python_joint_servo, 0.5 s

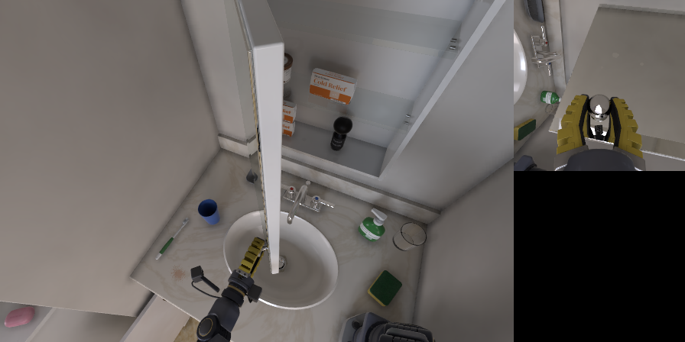R joints -15 10 -22 23 -32 32 32, 357 -27 58, 0 -99 -14, 1 -14 99, 32. Camera 255 94 616, 30 -46 -84, -89 -45 -7
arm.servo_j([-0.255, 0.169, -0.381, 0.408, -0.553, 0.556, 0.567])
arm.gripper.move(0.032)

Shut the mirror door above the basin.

arm.servo_j([-0.262, 0.114, -0.379, 0.504, -0.482, 0.509, 0.639])
arm.gripper.move(0.019)
